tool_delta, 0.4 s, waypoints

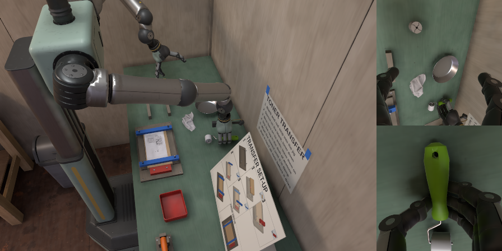R 156 1091 885, 5 100 -1, 7 -1 -100, 14, tips 0 -17 144, 23 17 146, 0 15 145, -23 16 145. L -101 878 1209, 49 87 11, 84 -50 20, 120, tips 0 69 145, 23 -101 131, 0 -68 147, -23 -102 129. Base. Camera 1108, -2 74 67, 100 2 0

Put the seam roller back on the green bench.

R499500501500501499503t500498499i500502500m500502500r500501500 L500500500t500500500i500498499m500501500r500500500 B500500500
